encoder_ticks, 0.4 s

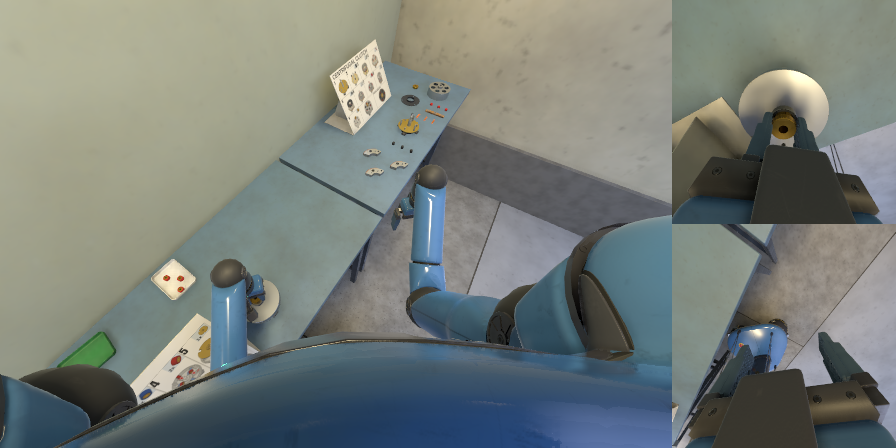R joints 15 11 104 0 -115 -15, 475 -324 179, 0 0 -100, 0 -100 0, 94. L joints -1 -16 119 0 -103 10, 332 208 101, 0 0 -100, 14 -99 0, 33. Torso joints 845. Base. Camera 97 -11 895, 50 -8 -86, -17 -99 0
2222,2173,3235,2048,737,1874,94,2031,1862,3403,2050,880,2159,33,845,0,0,2048

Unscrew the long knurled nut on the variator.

2223,2173,3236,2048,737,1873,94,2027,1860,3405,2048,882,2756,20,845,0,0,2048
